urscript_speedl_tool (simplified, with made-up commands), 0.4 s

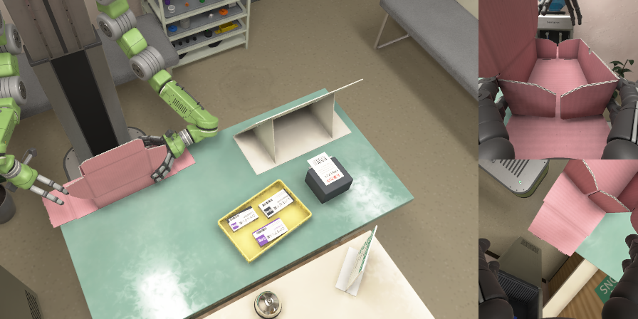R -602 1307 689, 22 97 6, 91 -18 -37, 126, tips 18 -96 132, 18 95 133, -18 99 131, -18 -95 133. L -296 1370 848, -85 21 -47, -48 0 87, 126, tips 18 79 141, 18 -82 141, -18 -80 141, -18 80 141. Base. Camera 2266, 2 85 53, 100 -3 0

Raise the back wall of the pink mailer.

right: speedl(in_tool([-0.092, -0.129, 0.033, -0.07, 0.16, -0.57]), a=5)
right: rq_move(0)
right: set_thumb([0.000, 0.000, 0.000])
right: set_index([0.000, 0.000, 0.000])
right: set_middle([0.000, -0.010, 0.006])
right: set_ring([0.000, 0.000, 0.000])
left: speedl(in_tool([0.000, 0.000, 0.001, 0.00, 0.00, 0.00]), a=5)
left: rq_move(0)
left: set_thumb([0.000, -0.035, 0.004])
left: set_index([0.000, 0.052, 0.005])
left: set_middle([0.000, 0.058, -0.001])
left: set_ring([0.000, -0.058, -0.004])
set_base([0.000, 0.000, 0.000])
